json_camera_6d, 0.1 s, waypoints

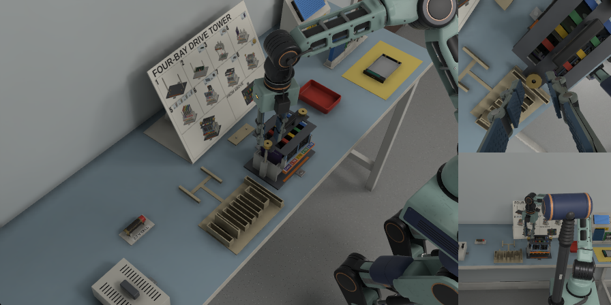R 104 -45 1406, -4 65 76, 94 -23 25, 35. Base. Camera 1212, 4 -64 -76
{"arm": {"position": [0.104, -0.045, 1.406], "rotation": [-0.339, -0.728, 0.596, 0.940, -0.233, 0.250], "gripper": 0.035}, "base": [0.000, 0.000, 0.000]}

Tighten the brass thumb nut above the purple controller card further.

{"arm": {"position": [0.112, -0.070, 1.371], "rotation": [-0.342, -0.724, 0.599, 0.938, -0.232, 0.256], "gripper": 0.075}, "base": [0.000, 0.001, 0.000]}
